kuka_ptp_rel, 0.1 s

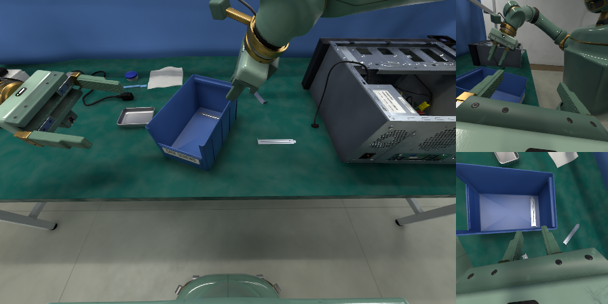R joints 141 25 -111 106 -99 61 -17, 585 -18 166, 36 34 -87, 93 -22 30, 38. L joints 40 54 -2 113 -66 94 -93, 453 212 212, -12 -99 -7, -99 13 -11, 110. Torso joints 132. Camera 241 -1 399, 56 -1 -83, -1 -100 0

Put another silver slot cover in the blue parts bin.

R: PTP_REL {A1 -1.00, A2 3.81, A3 -0.16, A4 0.93, A5 2.58, A6 0.94, A7 -5.48}
R: GRIP(41.0)
L: PTP_REL {A1 -0.06, A2 0.02, A3 0.07, A4 0.06, A5 0.03, A6 -0.01, A7 0.01}
